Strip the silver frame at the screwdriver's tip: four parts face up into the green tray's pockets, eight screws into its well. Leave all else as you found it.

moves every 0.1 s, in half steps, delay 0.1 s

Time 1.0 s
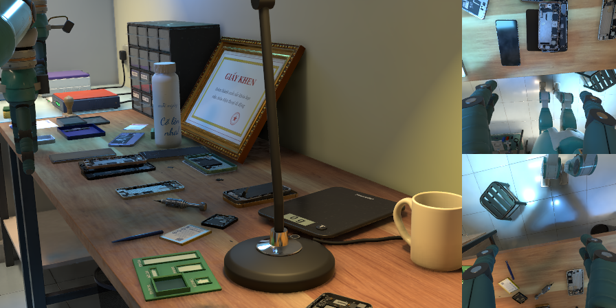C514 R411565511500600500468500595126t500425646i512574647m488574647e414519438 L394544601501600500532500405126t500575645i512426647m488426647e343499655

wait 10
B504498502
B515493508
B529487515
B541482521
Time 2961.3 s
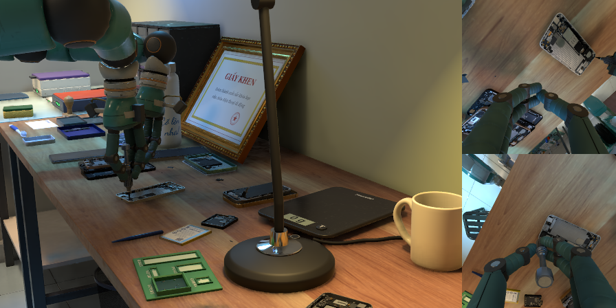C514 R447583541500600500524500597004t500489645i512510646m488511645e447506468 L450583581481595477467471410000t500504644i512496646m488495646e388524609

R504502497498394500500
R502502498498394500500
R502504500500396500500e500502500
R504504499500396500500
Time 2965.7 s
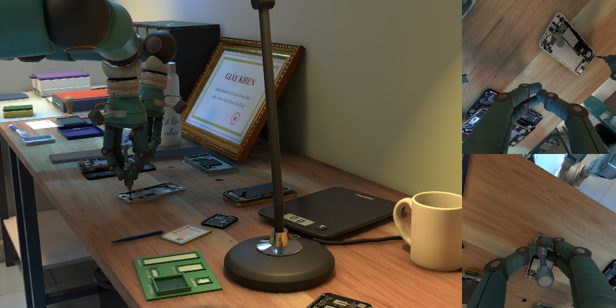C514 R448582541500600500416500555004t500489645i512510646m488511645e447507468 L450583581481595477467471410000t500505644i512497646m488495646e388524608

R500504500
R500506500
hold
hold
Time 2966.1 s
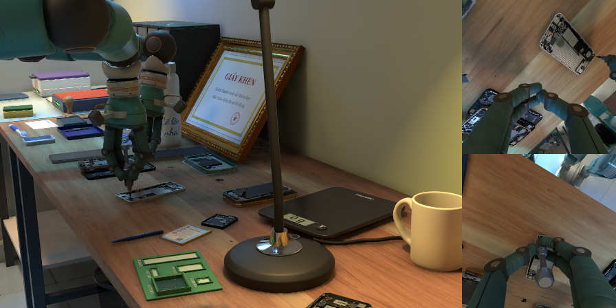C514 R448583541500600500416500555004t500489645i512510646m488511645e447507468 L450583581481595477467471410000t500505644i512497646m488495646e388524608

hold
hold
hold
hold
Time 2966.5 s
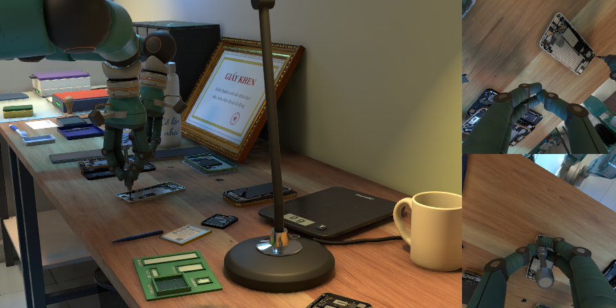C514 R448583541500600500416500555004t500489645i512510646m488511645e447507468 L450583581481595477467471410000t500505644i512497646m488495646e388524608

hold
hold
hold
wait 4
R500500498
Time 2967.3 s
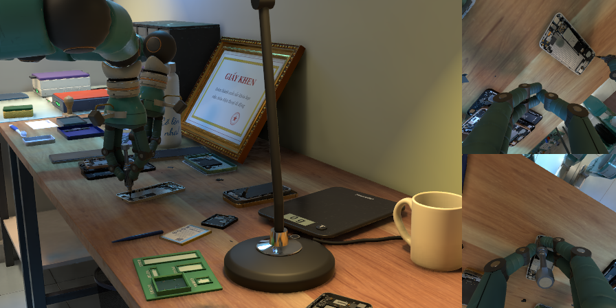C514 R448583541500600500416500555004t500489645i512510646m488511645e447507468 L450583581481595477467471410000t500505644i512497646m488495646e388524608

R500496498
R500496500
R498496500
hold
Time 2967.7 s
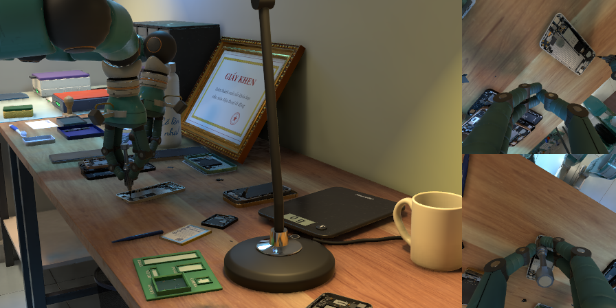C514 R448582541500600500416500555004t500489645i512510646m488511645e447507468 L450583581480595477467471410000t500505644i512497646m488495646e388524608

R498500502
hold
R500502500
R500504500
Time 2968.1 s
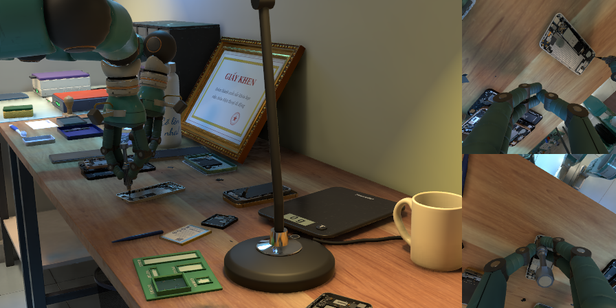C514 R448582541500600500416500555004t500489645i512510646m488511645e447507468 L450583581481595477467471410000t500505644i512497646m488495646e388524608

R500506500
hold
R500504500
hold
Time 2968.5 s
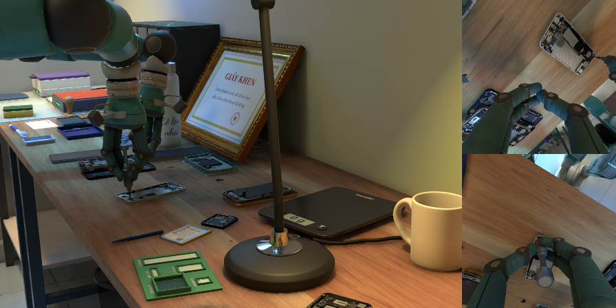C514 R448583541500600500416500555004t500489645i512510646m488511645e447508468 L450583581481595477467471410000t500505644i512497646m488495646e388524608

hold
R500498498
R500494498e500492500
Ri500485494m500482492e499488504
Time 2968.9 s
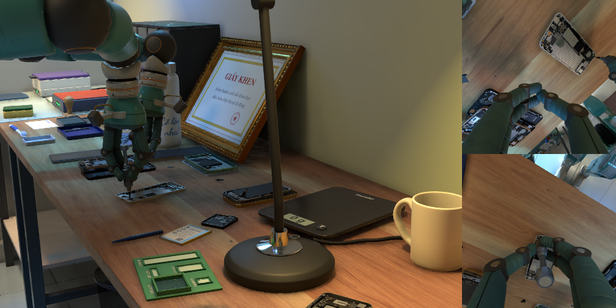C514 R448583541500600500416500555004t500489645i512510646m488511645e447507468 L450583581481595477467471410000t500505644i512497646m488495646e388524609

hold
hold
R498506498
R500504500
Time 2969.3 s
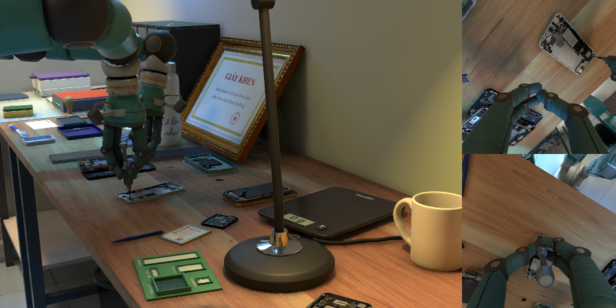C514 R448582541500600500416500555004t500489645i512510646m488511646e447506468 L450583581480595477467471410000t500505644i512497646m488495646e388524608

R500504500
R500504500
R500504500
hold
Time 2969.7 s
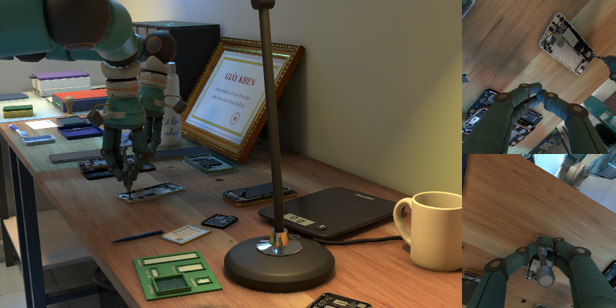C514 R448583541500600500416500555004t500489645i512510646m488511646e447506468 L450583581481595477467471410000t500505644i512497646m488495646e388524608

hold
R500504500500470500500 Lt500498500
R502504500500438500500
R502504502498416500500
